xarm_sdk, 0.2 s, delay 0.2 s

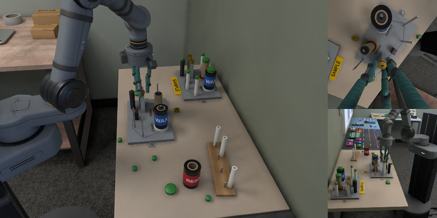R 520 -13 122, 0 0 -100, -78 -62 0, 34. Base. Camera 11 -723 718, 52 58 -62, 75 -66 0
arm.set_servo_cartesian([520.4, -12.9, 122.2, -179.9, -0.1, -51.5])
arm.set_gripper_position(225)
base.move(0.0, 0.0, 0.0)

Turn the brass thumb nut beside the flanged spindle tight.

arm.set_servo_cartesian([520.4, -13.0, 122.1, -179.9, -0.1, -43.5])
base.move(-0.2, 0.1, 0.0)
